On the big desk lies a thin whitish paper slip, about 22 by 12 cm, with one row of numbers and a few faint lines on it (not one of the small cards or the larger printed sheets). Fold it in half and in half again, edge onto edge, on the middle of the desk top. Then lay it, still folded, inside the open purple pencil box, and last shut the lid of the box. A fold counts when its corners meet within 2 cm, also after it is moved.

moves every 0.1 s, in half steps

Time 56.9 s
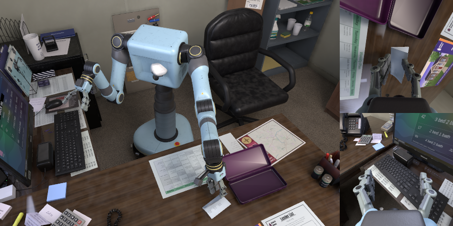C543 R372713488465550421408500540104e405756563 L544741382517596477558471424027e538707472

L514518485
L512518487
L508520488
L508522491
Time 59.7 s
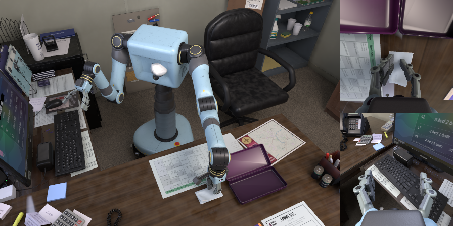C543 R372713488465550421408500540104e405756563 L541751392500600499538499408023e540702471

hold
L500518503
L500522503
hold
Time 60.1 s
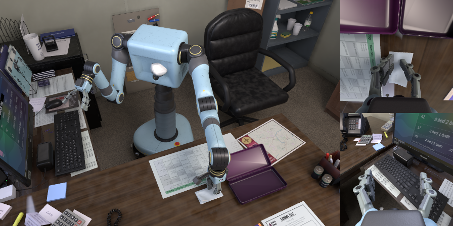C543 R372713489465550421408500540104e405756563 L541751392500600499538499408023e540702471

L500520503
L500504503
L500484506
L498466510
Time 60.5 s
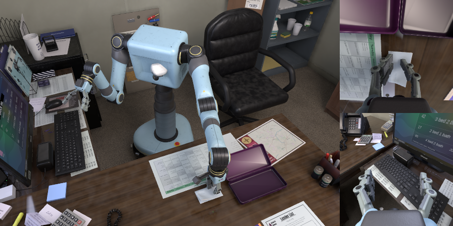C543 R372713488465550421408500540104e405756563 L541750392500600500538500408024e540702471

L495450515
L492450518
L488456513
L469464501
